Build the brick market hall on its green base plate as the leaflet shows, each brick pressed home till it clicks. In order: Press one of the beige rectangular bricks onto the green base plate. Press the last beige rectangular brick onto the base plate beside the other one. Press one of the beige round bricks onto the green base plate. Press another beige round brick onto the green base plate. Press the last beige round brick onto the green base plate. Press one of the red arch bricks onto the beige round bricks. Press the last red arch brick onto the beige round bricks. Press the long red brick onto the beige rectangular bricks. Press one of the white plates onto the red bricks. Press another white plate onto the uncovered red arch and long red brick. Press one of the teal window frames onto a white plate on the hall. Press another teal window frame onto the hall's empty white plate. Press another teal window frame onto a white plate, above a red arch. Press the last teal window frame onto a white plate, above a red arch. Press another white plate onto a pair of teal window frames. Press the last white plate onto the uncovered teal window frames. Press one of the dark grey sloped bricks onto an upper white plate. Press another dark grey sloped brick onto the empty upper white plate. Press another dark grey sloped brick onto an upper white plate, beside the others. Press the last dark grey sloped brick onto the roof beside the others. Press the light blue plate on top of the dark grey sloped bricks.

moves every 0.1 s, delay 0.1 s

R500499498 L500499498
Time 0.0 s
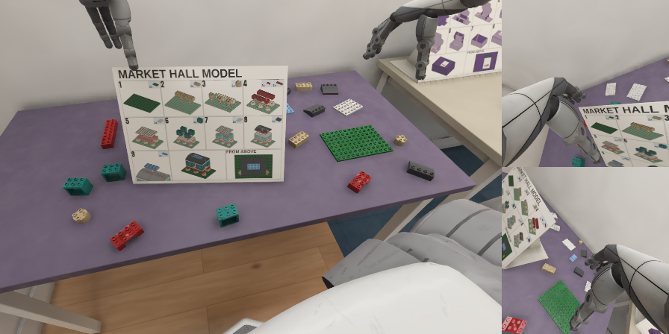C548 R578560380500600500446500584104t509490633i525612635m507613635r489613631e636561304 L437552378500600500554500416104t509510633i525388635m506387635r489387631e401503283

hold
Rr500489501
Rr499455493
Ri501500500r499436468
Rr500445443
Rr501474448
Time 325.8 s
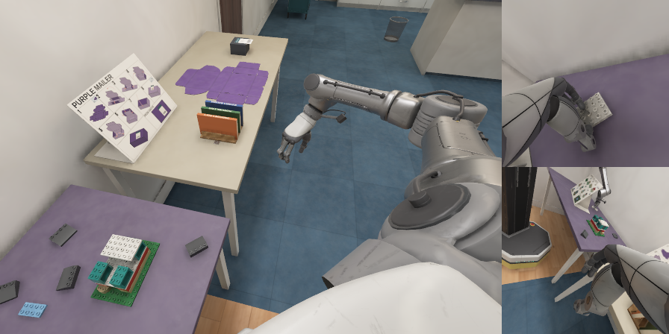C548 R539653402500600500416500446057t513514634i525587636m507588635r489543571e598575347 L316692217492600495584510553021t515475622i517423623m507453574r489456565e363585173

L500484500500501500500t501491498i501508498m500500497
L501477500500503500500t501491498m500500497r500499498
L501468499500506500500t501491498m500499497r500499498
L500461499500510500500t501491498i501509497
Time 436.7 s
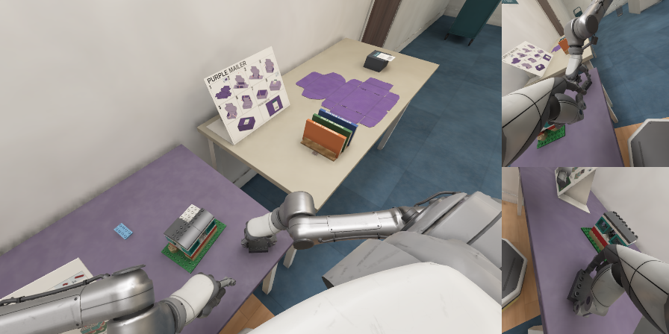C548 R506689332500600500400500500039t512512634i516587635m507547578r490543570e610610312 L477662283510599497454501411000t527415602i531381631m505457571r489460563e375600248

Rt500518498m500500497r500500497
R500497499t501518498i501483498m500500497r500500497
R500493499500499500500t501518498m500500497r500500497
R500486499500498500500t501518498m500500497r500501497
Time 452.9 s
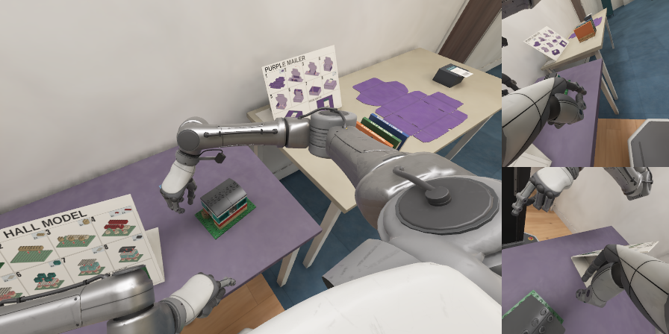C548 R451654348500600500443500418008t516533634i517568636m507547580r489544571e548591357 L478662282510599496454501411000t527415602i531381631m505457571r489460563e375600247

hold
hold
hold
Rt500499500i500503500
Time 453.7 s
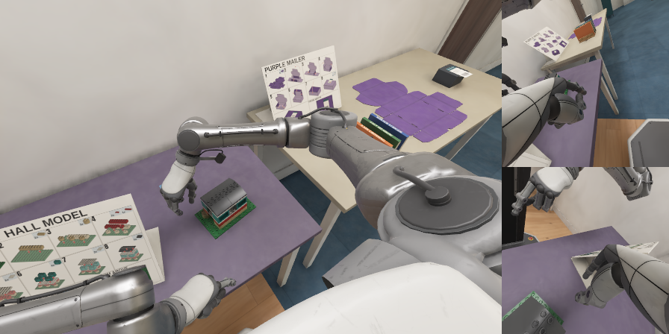C548 R451654348500600500443500418026t514523636i516582638m507547580r489544571e548591357 L478662282510599497454502411000t527415602i531381631m505457571r489460563e375600247

Ri501517496
Ri501508498
hold
Ri500501500
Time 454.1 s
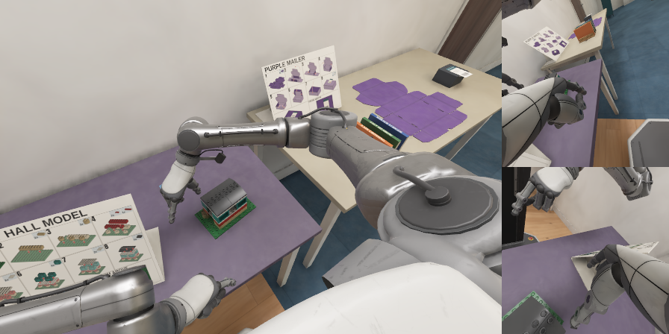C548 R451654348500600500443500418072t509491633i516611634m507547580r489544571e548591357 L478662282510599497454501411000t527415602i531381631m505457571r489460563e375600247

hold
R501497499
R500494499
R498494501500503500500
R496495503500506500500t501504501i500494501
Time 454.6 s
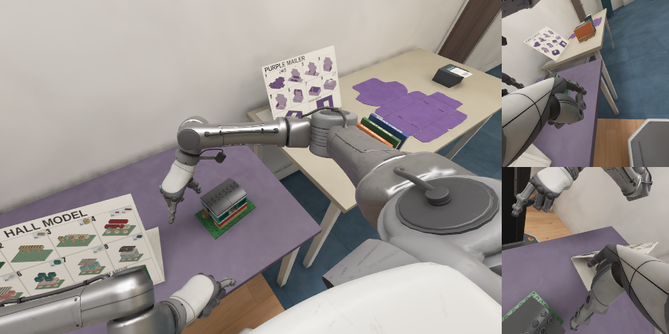C548 R451653348500600500443500418073t509490633i517612634m507547580r489544571e548590358 L478662282510599497454501411000t527415602i531381631m505457571r489460563e375600247

R494499507500510501500t501507501i500491501
R491504511500514501500t502510501i500489501
R489508514500516501500t502510500i500489500
R487510515500518501500t502510500i500489498
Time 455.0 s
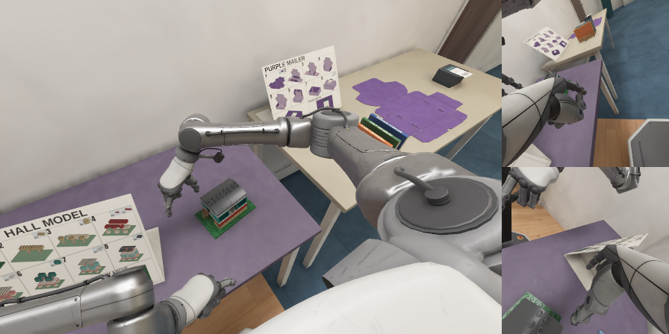C548 R449653351500600500432499427062t510497634i517603635m507547580r489544571e549591357 L478662282510599497454502411000t527415602i531381631m505457571r489460563e375600247

R486511516500519501500t502510497i500489494
R487512516500519501500t502510494i499490491
R487512515500519501500t503510491i500490490
R487512515500519501500t503510491i500496495
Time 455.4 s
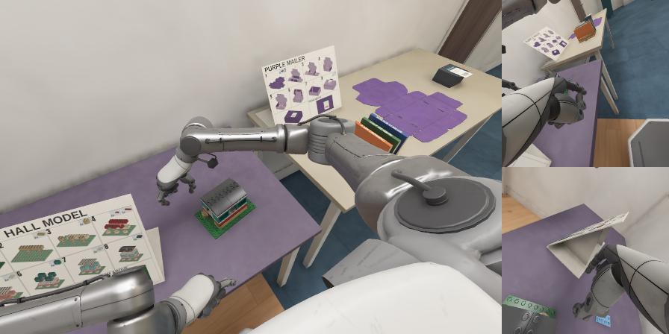C548 R443658358499600499415498448041t512510632i516588630m507547580r489544571e548595355 L478662282510599497454501411000t527415602i531381631m505457571r489460563e375600247

R487512515500518502500t501504495i500496497
R487512515501518502500t500502497i500497499
R487512515501519502500
R486511515501519501500t500502499
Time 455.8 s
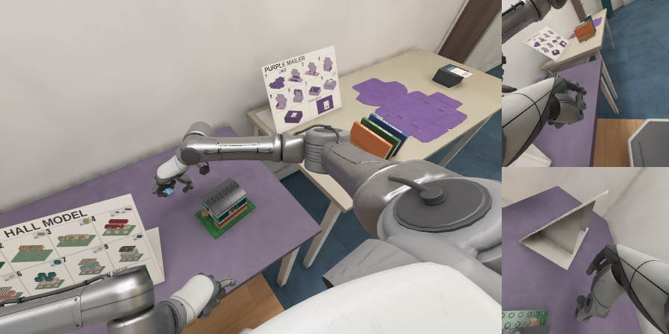C548 R437663366497600499404497473030t514518623i516582624m507547580r489544571e546600352 L478662282510599497454501411000t527415602i531381631m505457571r489460563e375600247

R487512516501519501500t500503499
R486511515501519502500t500500501i500499500
R486512515501519502500t500503501i501495499m500500499r500500499
R487512515501519501500t500501500i500500501m499500500r500499500
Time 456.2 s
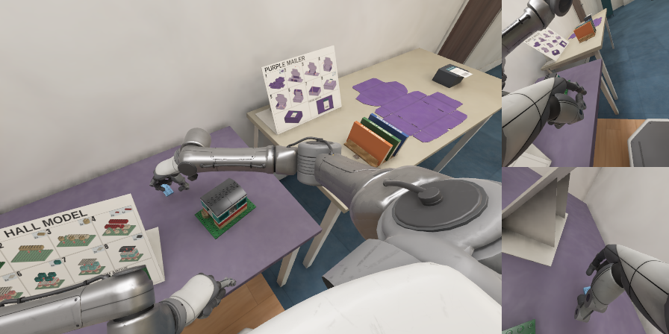C548 R431668373495600499400495501027t515520622i517580623m507547580r489544571e541607348 L478662282510599497454501411000t527415602i531381631m505457571r489460563e375600247

R487512515501519501500t500502499i500498500m500500499
R486511516502519501500i499503500m500500501
R487512515502519501500i500502500
R487511515502519501500
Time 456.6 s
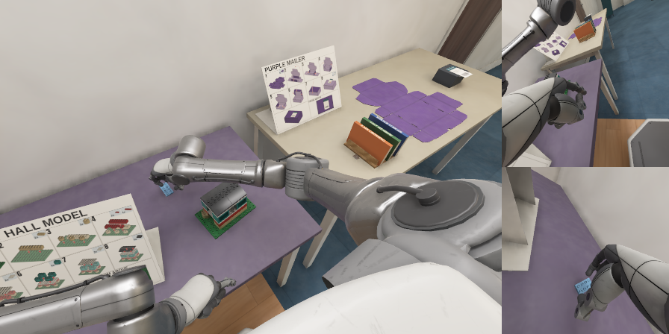C548 R425674380494600501404494529025t515521622i517578623m507547580r489543571e533614341 L478662282510599497454501411000t527415602i531381631m505457571r489460563e375600247

R487511514502519501500r500501500
R488511513502519501500
R491511510502519501500
R494511506502518501500
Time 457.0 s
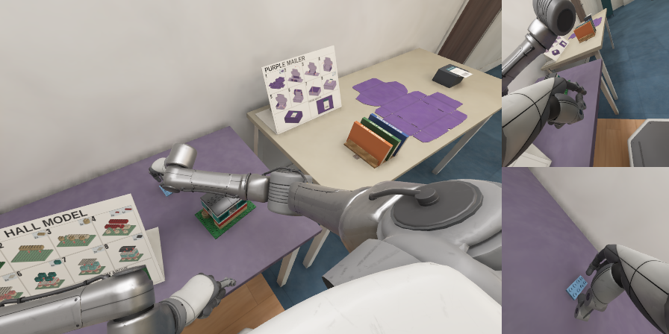C548 R420679387494600504416493554026t515521622i517580624m507547581r489544571e523619333 L478662282510599497454501411000t527415602i531381631m505457571r489460563e375600247

R497510502502517501500
R499508500501515500500
R500505499501510500500
R500502499501506500500
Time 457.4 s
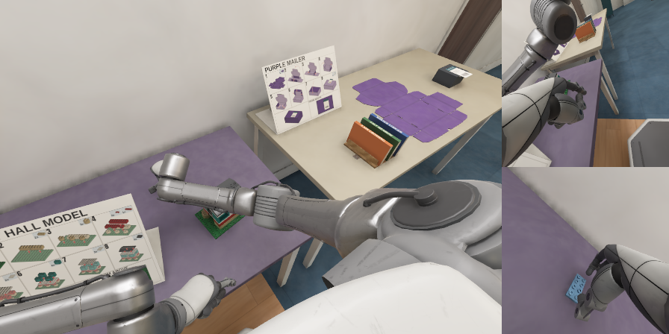C548 R418683389494600506432492573026t515521622i517580624m507547581r489544571e515622326 L478662282510599497454502411000t527415602i531381631m505457571r489460563e375600247

R501501499501503500500
hold
R501499499
hold
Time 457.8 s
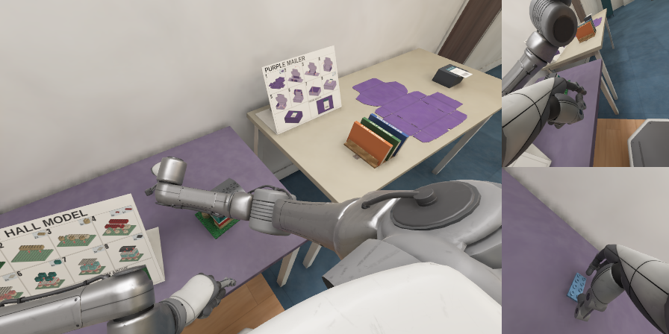C548 R418684389494600507436491576026t515521622i517580624m507547581r489544571e514623324 L478662282510599497454502411000t527415602i531381631m505457571r489460563e375600247

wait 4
R502498500
hold
hold
hold
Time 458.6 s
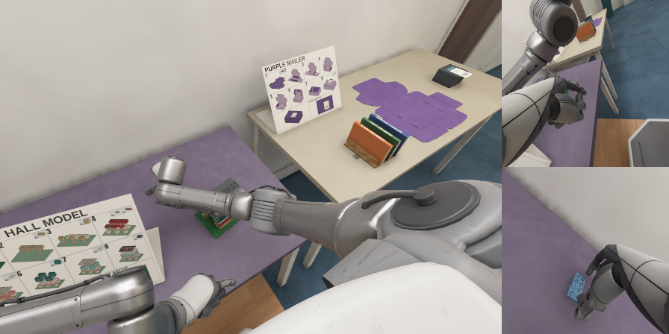C548 R418684389494600507436491576026t515521622i517580624m507547581r489544571e514623324 L478662282510599497454502411000t527415602i531381631m505457571r489460563e375600247

R501503499
R502507500
R502511500500501501500
R501513500
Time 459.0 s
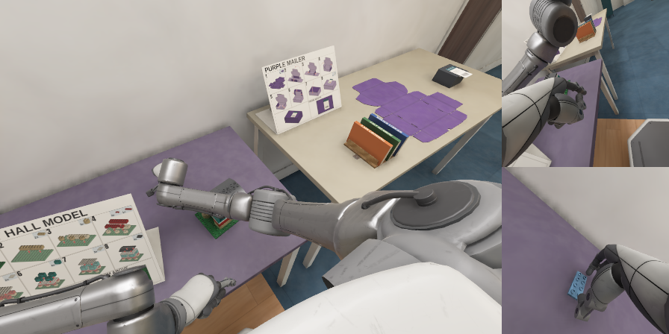C548 R418686389494600507436491576026t515521622i517580624m507547581r489544571e513623324 L478662282510599497454502411000t527415602i531381631m505457571r489460563e375600247

R501513499
R501509499
R501506499
R501503499
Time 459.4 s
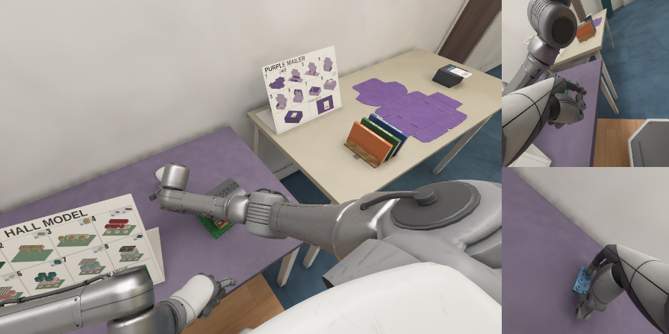C548 R418692389494600507437490577026t515521622i517580624m507547581r489544571e511623322 L478662282510599497454502411000t527415602i531381631m505457571r489460563e375600247

hold
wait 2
Rt500503500i500497500
Rt501505500i500495500
hold
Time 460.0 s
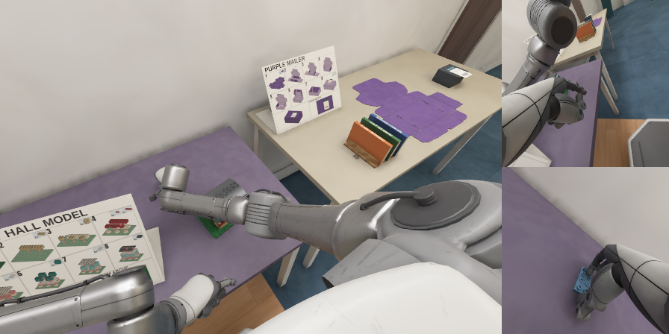C548 R418692390493599508437490577024t515522622i517579623m507547581r489544571e511623322 L478662283510599497454502411000t527415602i531381631m505457571r489460563e375600248

Rt501505500i501496500
Rt500502500i500498500m500500499
Rt500504499i501495499m500500497r500500498
Rt500504499m500500496r500500497
Rt500506499i501493499r500500497
Ri501493498m500500497r500500497
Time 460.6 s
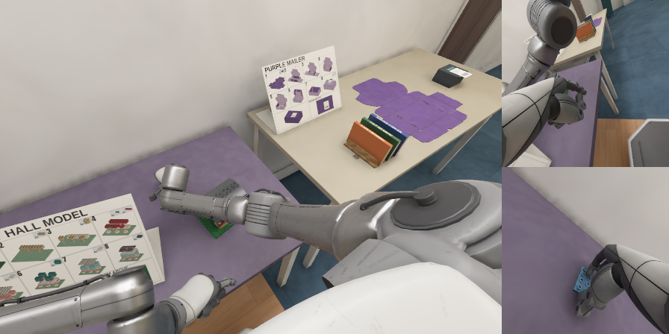C548 R418692390493599508437490577021t515525622i517578623m507547578r489544570e511623322 L478662283510599497454502411000t527415602i531381631m505457571r489460563e375600248

R501500499t500507499i501492498m500500497r500500497
R502497499t500508498i501491497m500500497r500500497e500497505
R502493499t500509498i501490497m500500497r500500497
R504486499500498500500t501510497i502490497m500500497r500501497
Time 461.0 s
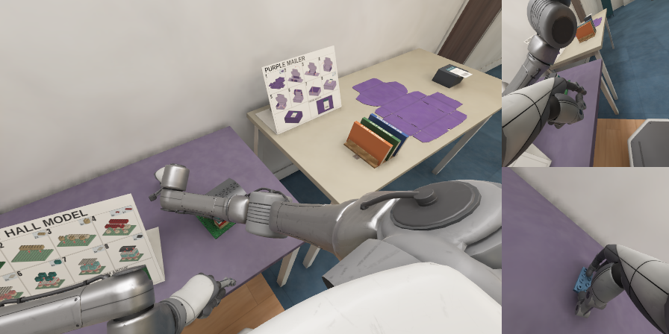C548 R419692389494600507437490577020t516525622i517576623m507547574r489544566e512623322 L478662283510599497454502411000t527415602i531381631m505457571r489460563e375600248

R508481497500495500500t501511497i502490497m500500497
R516478495500491500500t501512497i502489497m500500497r500501498
R523476492500487500500t501513497i501488496m500501497r500501498
R528475491500483500500t501513497r500501498
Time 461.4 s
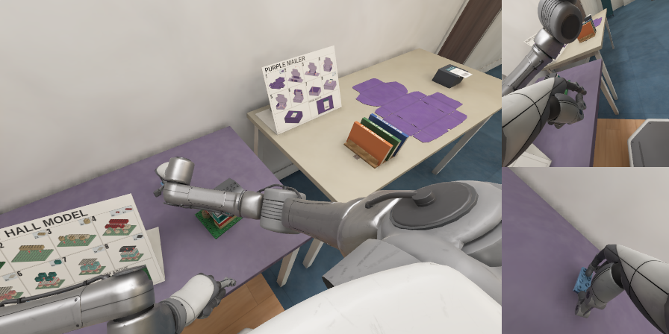C548 R423684388493599507430490570020t516526622i518576623m507547570r489545563e520624326 L478662282510599497454502411000t527415602i531381631m505457571r489460563e375600247

R531475490499481500500t501512497m500501498r500501498
R533474489499480500500t501512497
R533474489499480500500t501512497
R532475489499480500500t501513497
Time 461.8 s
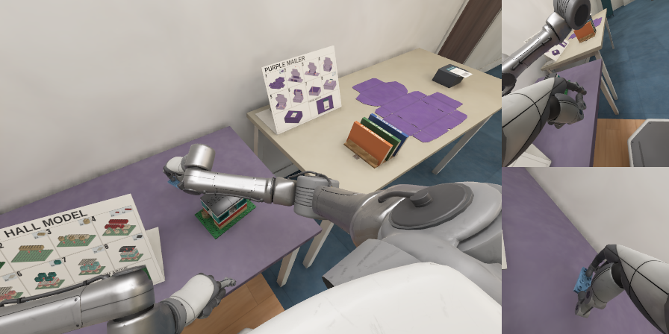C548 R436673384491599506413489549020t516526622i517576623m507549568r489546561e541622334 L478662282510599497454502411000t527415602i531381631m505457571r489460563e375600247

R532475489499480499500t501513497
R532474488499480499500t501513497
R532473489498481500500t501512497
R532473489498481500500t501512496
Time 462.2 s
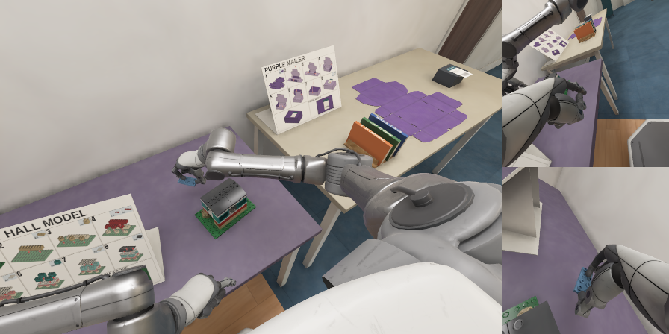C548 R449663379490599503403490522020t516526623i517576623m507549568r489546560e559611343 L478662282510599497454502411000t527415602i531381631m505457571r489460563e375600247

R532474489499480500500t501512496e531456521
R532474489499480500500t501512496e527456518
R532474490499480500500t501512497e524460513
R531475490499480500500t501512497
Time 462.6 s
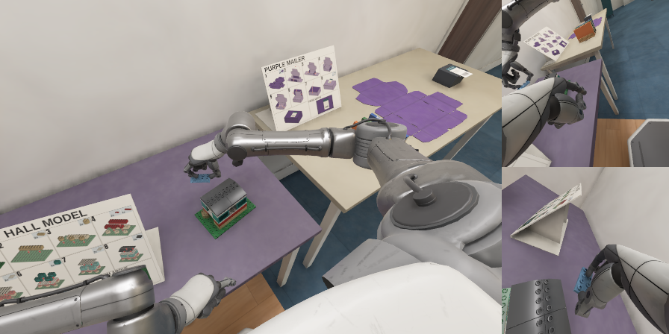C548 R463652374490599500401490493020t516526622i517576623m507549568r489546560e574594351 L477662282510599497454501411000t527415602i531381631m505457571r489460563e375600247

R530476490499480499500t501512497
R525484491499481499500t501512497
R519497493499481500500t501512497
R512512495499480500500t501512497
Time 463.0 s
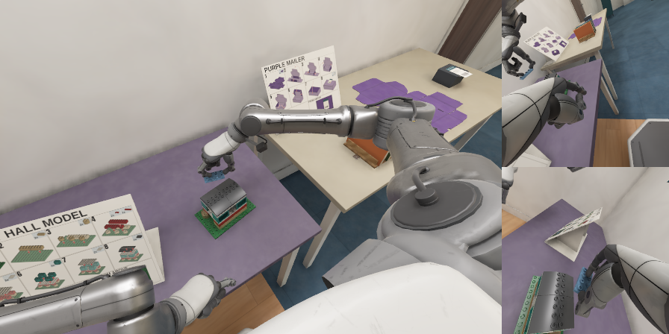C548 R474645371490600498407490466020t516526622i517576623m507549568r489546560e582582353 L477662283510599497454501411000t527415602i531381631m505457571r489460563e375600247

R506523498499480499500t501512497
R501526499499482499500t501512497
R499522499499484499500t501512497
R500515499500487499500t501512497
